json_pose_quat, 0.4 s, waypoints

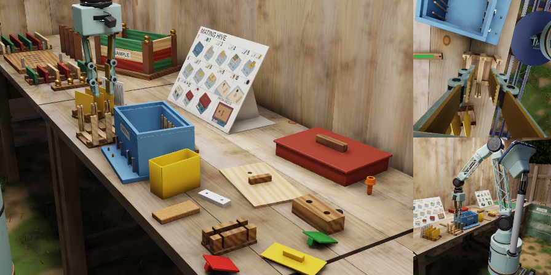R 496 -146 175, 0 0 -100, -83 55 0, 30. Base. Camera -807 -1092 634, 84 39 -37, 42 -91 0
{"arm": {"position": [0.496, -0.146, 0.175], "rotation": [0.001, -0.473, 0.881, 0.001], "gripper": 0.030}, "base": [0.000, 0.000, 0.000]}

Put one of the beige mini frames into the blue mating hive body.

{"arm": {"position": [0.492, -0.155, 0.116]}}
